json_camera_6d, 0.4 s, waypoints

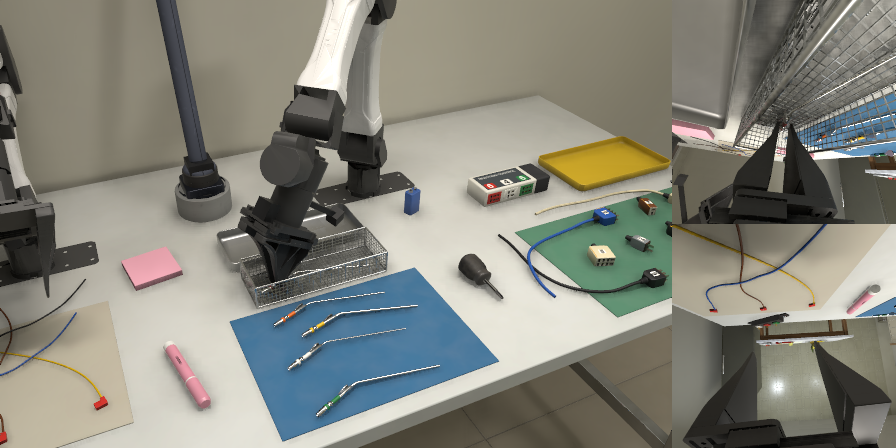R -405 90 772, 36 89 -30, 86 -19 47, 75. L -88 82 949, -41 90 13, 68 40 -62, 13. Camera 615, 0 -83 -56
{"right": {"position": [-0.405, 0.090, 0.772], "rotation": [-0.363, 0.425, 0.829, 0.860, -0.189, 0.474], "gripper": 0.075}, "left": {"position": [-0.088, 0.082, 0.949], "rotation": [0.613, 0.166, 0.773, 0.676, 0.396, -0.621], "gripper": 0.013}}

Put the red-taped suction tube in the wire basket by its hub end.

{"right": {"position": [-0.405, 0.090, 0.772], "rotation": [-0.363, 0.425, 0.829, 0.860, -0.189, 0.474], "gripper": 0.075}, "left": {"position": [-0.087, 0.078, 0.949], "rotation": [0.616, 0.158, 0.772, 0.675, 0.399, -0.621], "gripper": 0.018}}
